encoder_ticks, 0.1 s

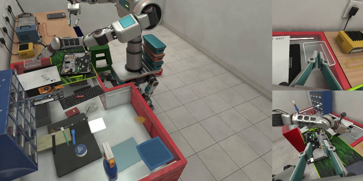R joints 63 59 -55 123 -99 54 -28, 534 -121 1048, 32 80 -50, 93 -37 0, 42. L joints 73 -4 -81 32 47 -30 -135, 886 -21 844, 78 -30 -54, -36 -93 0, 3. Torso joints 267. Camera 670 1339 1595, -33 -65 -68, -90 43 3
2767,2725,1423,3443,917,2665,1727,42,2876,2000,1128,2416,2579,1702,514,3,267

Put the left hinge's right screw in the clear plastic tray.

2767,2724,1423,3443,916,2665,1727,42,2875,1966,1124,2344,2609,1743,458,0,267
